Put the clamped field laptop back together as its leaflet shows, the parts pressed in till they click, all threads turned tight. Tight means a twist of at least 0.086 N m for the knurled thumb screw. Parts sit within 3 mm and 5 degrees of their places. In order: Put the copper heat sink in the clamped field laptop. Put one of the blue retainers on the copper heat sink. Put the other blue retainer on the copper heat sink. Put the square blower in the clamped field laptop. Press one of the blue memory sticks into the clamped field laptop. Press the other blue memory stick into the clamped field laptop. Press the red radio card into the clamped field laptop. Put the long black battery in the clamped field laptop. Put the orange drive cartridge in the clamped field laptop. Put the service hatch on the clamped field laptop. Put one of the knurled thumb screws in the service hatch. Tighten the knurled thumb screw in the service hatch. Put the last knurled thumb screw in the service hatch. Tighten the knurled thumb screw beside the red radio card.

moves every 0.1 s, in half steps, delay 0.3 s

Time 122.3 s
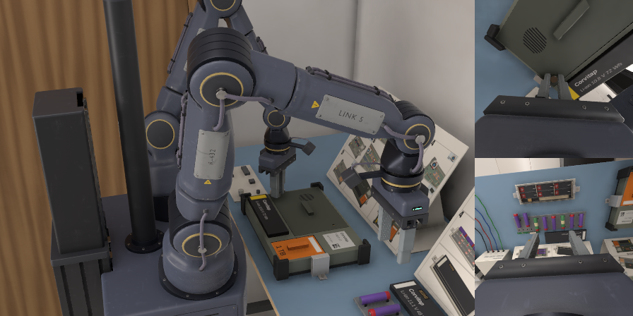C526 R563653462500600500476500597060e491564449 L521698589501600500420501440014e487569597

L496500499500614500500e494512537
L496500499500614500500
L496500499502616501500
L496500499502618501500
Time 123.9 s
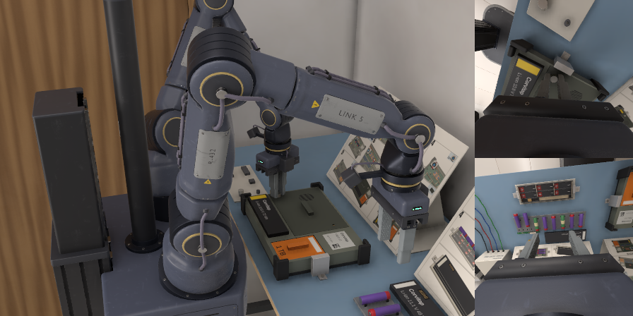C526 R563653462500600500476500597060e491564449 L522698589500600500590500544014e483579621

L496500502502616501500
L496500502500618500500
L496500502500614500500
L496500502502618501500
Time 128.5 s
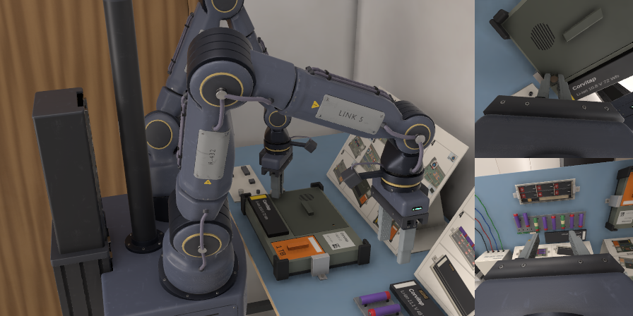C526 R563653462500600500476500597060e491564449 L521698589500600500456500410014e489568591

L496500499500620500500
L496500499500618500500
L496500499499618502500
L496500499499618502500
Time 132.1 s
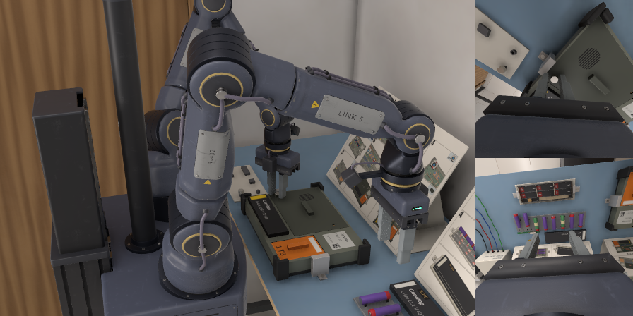C526 R563653462500600500476500597060e491564449 L521698589500600500589500454022e482580623

L497498500500382500500e506488481
L499498502500378500500
L499498502500378500500
L498498499500382500500
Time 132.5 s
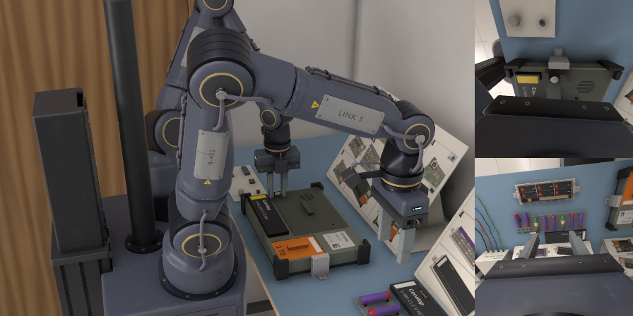C526 R563653462500600500476500597060e491564449 L521698589500600500592500539022e483577618

L498498499500380500500
L498500499500382500500
L498500499500382500500
L497498500500382500500
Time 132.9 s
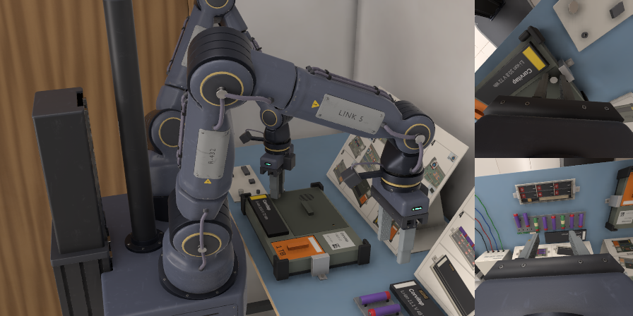C526 R562653462500600500476500597060e491564449 L521698589500600500526500596022e485574612

L497498500500380500500e501492477
L497500500500382500500
L499500502500382500500
L500498500500382500500
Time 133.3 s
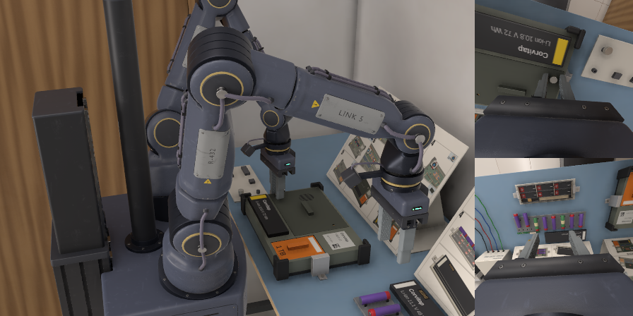C526 R563653462500600500476500597060e491564449 L521698589500600500442500582022e486572606

L498498499500380500500
L498498499500380500500
L497500500501380498500
L499500502501382498500
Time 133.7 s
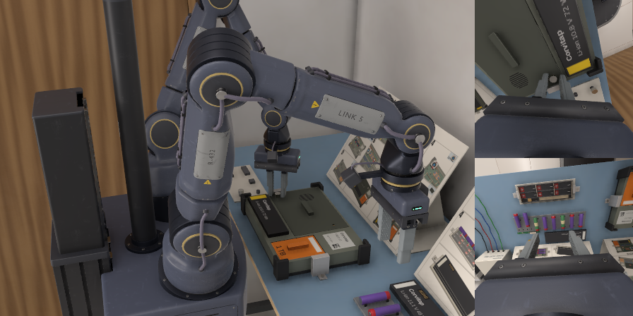C526 R563653462500600500476500597060e491564449 L521698589500600500400500508022e487570599

L497498500500382500500
L497498500500388500478
L499500502500430500500e510496464
L500500500501474498500
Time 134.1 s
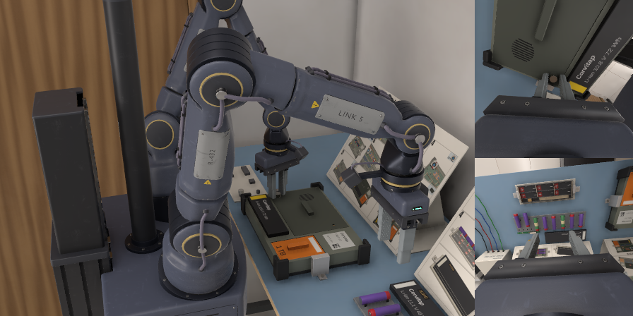C526 R563653462500600500476500597060e491564449 L521698589500600500431500428022e489568591

hold
L497498500500500500500
hold
hold
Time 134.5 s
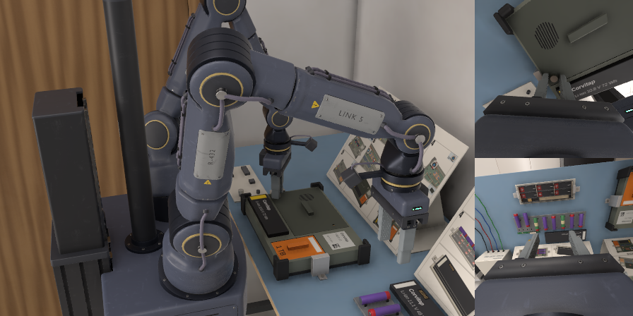C526 R563653462500600500476500597060e491564449 L521698589500600501467501405018e490568585

hold
hold
L497498500500548500500
L497498500500596500500
L496498499500616500500
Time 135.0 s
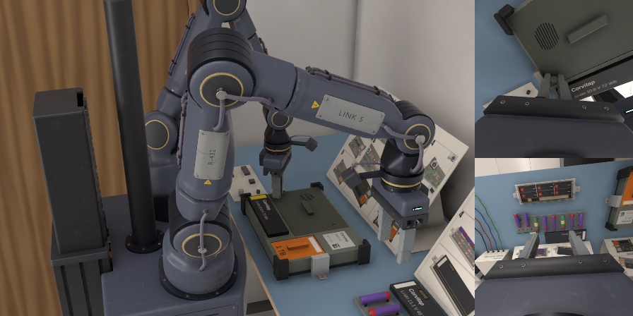C526 R563653462500600500476500597060e491564449 L521698589500600500468500405014e490568586

L496498499500614500500
L496498499500616500500
L496498499500618500500
L496498499499618502500e491510545
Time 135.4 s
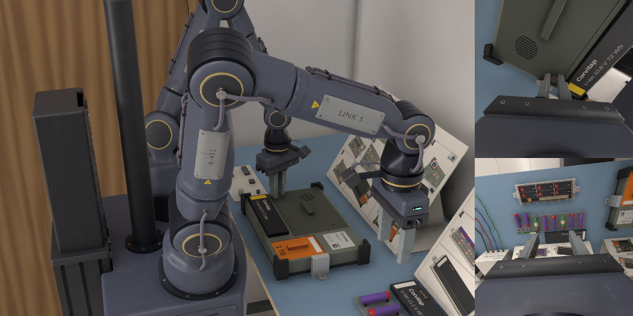C526 R563653462500600500476500597060e491564449 L521698589500600500411500454014e488568593

L496498499499618502500
L496498499500618500500
L496498499500618500500
L494498500500614500500
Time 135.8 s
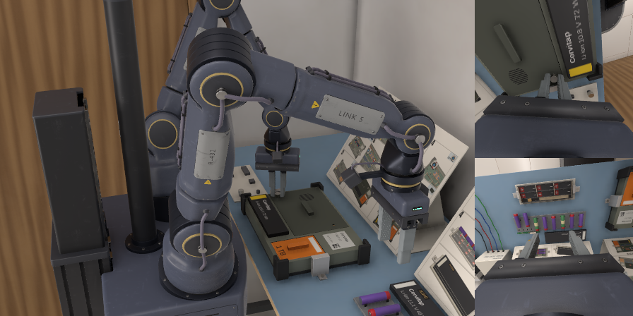C526 R563653462500600500476500597060e491564449 L522698589500600500407500538014e487570601

L494498500500616500500
L494498500499614502500
L494498500499616502500
L494498500500618500500
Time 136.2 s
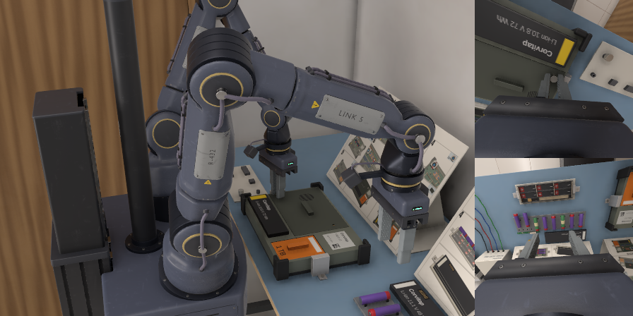C526 R563653462500600500476500597060e491564449 L522698589501600500469500595014e485572607

L494498500500616500500
L494498500502616501500e495516533
L494498500502614501500
L494498500502616501500
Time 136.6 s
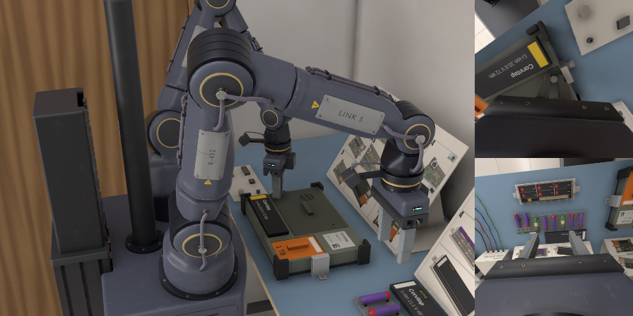C526 R563653462500600500476500597060e491564449 L522698589501600500552500585014e484574613

L494500500502616501500
L494500500500614500500
L496498502500618500500
L496500502500618500500
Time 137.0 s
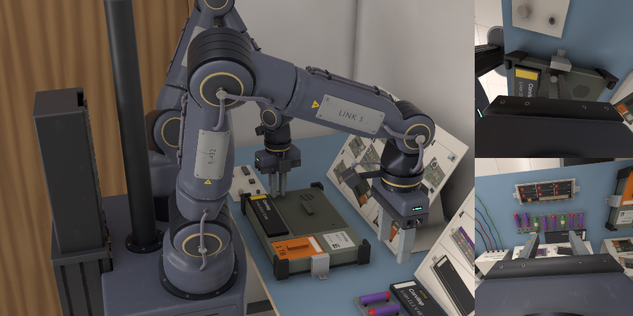C526 R563653462500600500476500597060e491564449 L522698589500600500600500506014e483578619

L496500502500616500500
L496500502500618500500
L496498502500608500510
L496498502500568500508
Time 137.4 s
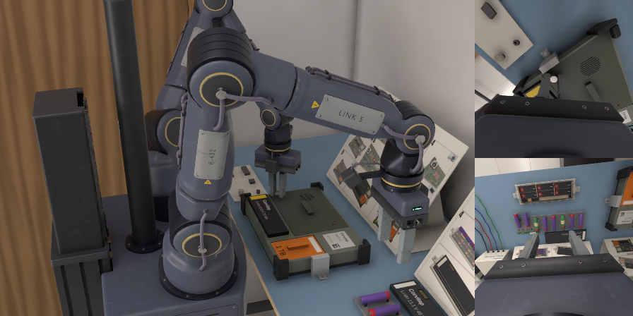C526 R562653462500600500476500597060e491564449 L521698589500600500577500436014e482581624

hold
L496498502500504500500
hold
L498500499
